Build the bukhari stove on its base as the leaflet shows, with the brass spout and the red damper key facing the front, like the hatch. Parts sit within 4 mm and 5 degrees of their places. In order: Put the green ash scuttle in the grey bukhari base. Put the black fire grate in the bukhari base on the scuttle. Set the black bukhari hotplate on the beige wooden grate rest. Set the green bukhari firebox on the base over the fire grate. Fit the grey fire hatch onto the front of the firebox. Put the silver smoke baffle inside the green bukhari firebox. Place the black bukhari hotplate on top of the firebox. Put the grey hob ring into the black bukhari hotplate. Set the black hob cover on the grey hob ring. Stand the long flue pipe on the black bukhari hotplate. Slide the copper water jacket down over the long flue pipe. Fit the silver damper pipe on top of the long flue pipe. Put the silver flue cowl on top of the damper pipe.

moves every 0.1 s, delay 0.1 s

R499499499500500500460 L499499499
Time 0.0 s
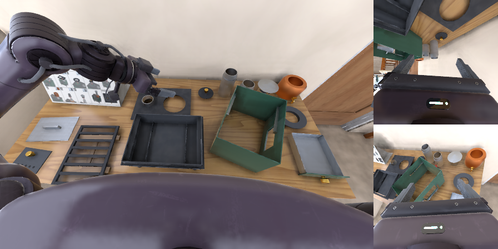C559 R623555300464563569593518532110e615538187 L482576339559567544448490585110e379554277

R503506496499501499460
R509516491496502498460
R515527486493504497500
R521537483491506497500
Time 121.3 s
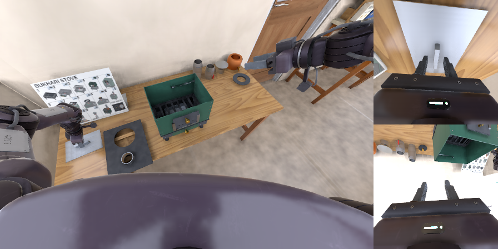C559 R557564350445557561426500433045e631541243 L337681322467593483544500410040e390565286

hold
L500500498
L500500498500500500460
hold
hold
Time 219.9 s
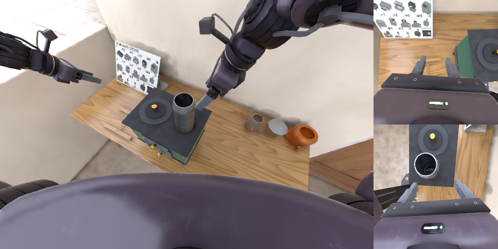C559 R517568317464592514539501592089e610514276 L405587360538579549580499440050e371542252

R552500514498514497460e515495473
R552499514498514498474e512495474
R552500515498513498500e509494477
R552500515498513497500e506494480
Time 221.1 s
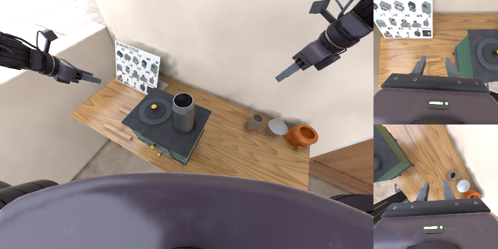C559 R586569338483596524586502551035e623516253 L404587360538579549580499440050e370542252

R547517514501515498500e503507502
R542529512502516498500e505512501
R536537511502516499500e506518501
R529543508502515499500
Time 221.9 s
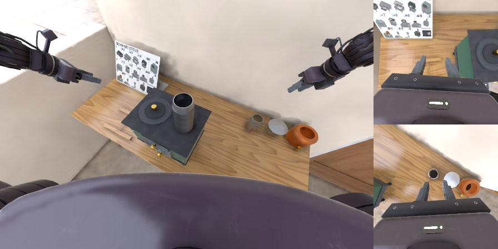C559 R618597347498595531600499508035e627528252 L404587359538579549580499440050e370542252

R520549505503514499500
R520548506503514499500
R519547506504514500500
R519547506504514500500
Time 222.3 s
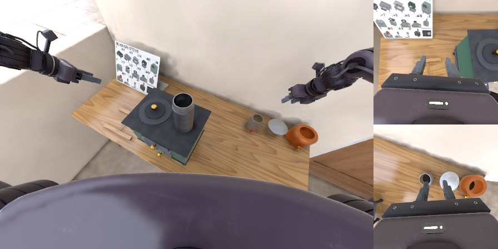C559 R627619350506594534599499487035e628537254 L404587359537579549580499440050e370542252

R519548505503513500500
R519547505503513500500
R518544505503513499500
R513536504502510499500
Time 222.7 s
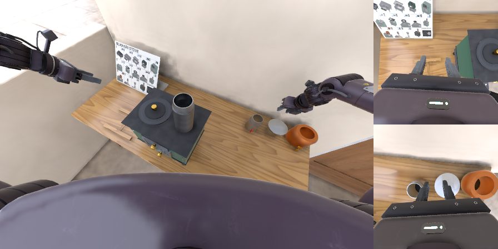C559 R637640352513592536594500466035e627543260 L404587359537579549580499440050e370542252

R509526503502507500500
R504514502
R500504500501501500500
hold
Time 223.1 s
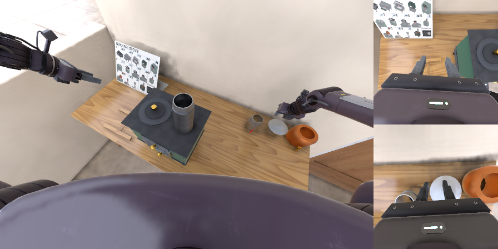C559 R642652354518592536590500456035e624548265 L404588359537579549580499440050e370542251

hold
hold
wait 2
R499499499
hold
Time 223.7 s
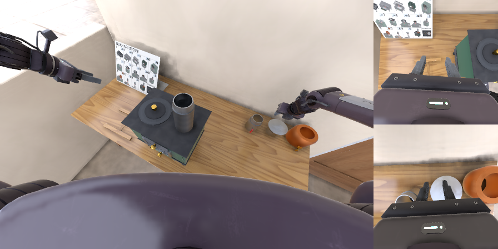C559 R641652354518591536590500455035e624548265 L404587359538579549580499440050e370543251

hold
hold
B496495500
B489485499
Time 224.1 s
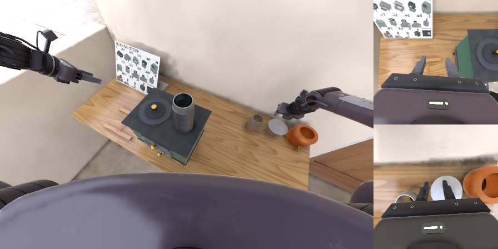C559 R641652354518591536590500456035e624548265 L404588359538579549580499440050e370543251

B481473498
L505495495501500501500 B473463498
B468456498
B466454497
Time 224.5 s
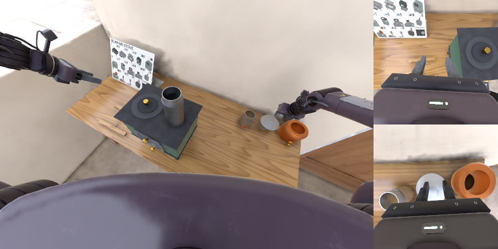C559 R642652353518591536590500455035e623548266 L405588359537579549580499440050e369543252

B468455497
B472461498
L498502502 B477469499
B485479499
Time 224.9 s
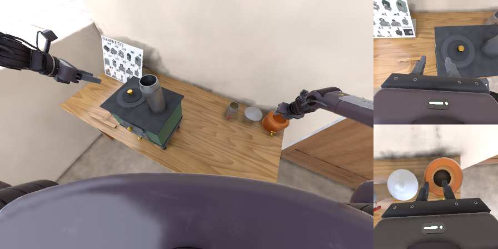C559 R641653355518591537590500456035e621548268 L404587360537579549580500440050e367543254

B494491499
hold
hold
hold
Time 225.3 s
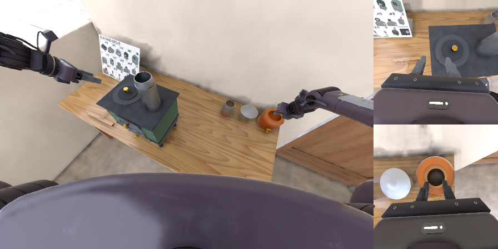C559 R641653355518591536590500456035e624548266 L404588360537579549580499440050e370542252

hold
hold
hold
hold
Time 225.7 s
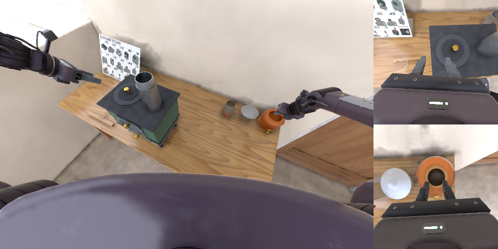C559 R641652354518591537590500455035e624548265 L404587359537579549580500440050e370543251

hold
R499499500
R500500499
R501508502500501500500
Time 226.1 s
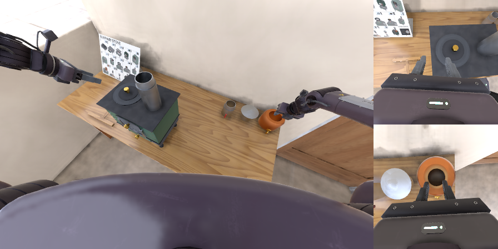C559 R641652354518591536590500456035e624548265 L404588359537579549580499440050e370543251

R502518506
R503522509500501500500
R504522509
R503519507
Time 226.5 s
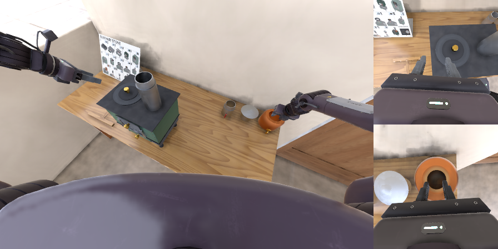C559 R643661357519591536589500454035e621552271 L404588359537579549580499440050e370543251

R503516505501500500538
R502509503
hold
hold
